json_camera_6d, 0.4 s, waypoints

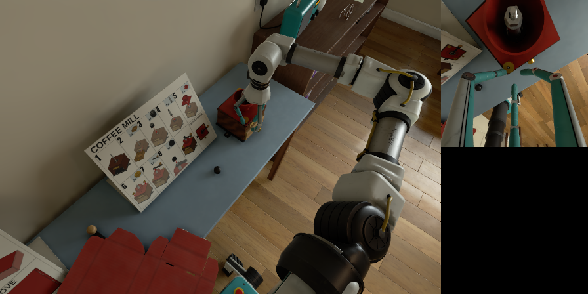R 114 -89 993, -4 53 85, 97 23 -10, 36, tips 0 -27 200, 20 10 199, -21 12 200. Base. Camera 919, 3 -53 -85
{"arm": {"position": [0.114, -0.089, 0.993], "rotation": [0.249, -0.815, 0.523, 0.968, 0.230, -0.104], "gripper": 0.036, "thumb": [0.000, -0.027, 0.200], "index": [0.020, 0.010, 0.199], "middle": [-0.021, 0.012, 0.200]}, "base": [0.000, 0.000, 0.000]}

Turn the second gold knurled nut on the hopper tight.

{"arm": {"position": [0.072, -0.118, 1.012], "rotation": [0.555, -0.696, 0.456, 0.831, 0.484, -0.273], "gripper": 0.033, "thumb": [0.000, -0.021, 0.199], "index": [0.019, 0.012, 0.200], "middle": [-0.020, 0.012, 0.200]}, "base": [0.000, -0.001, -0.002]}
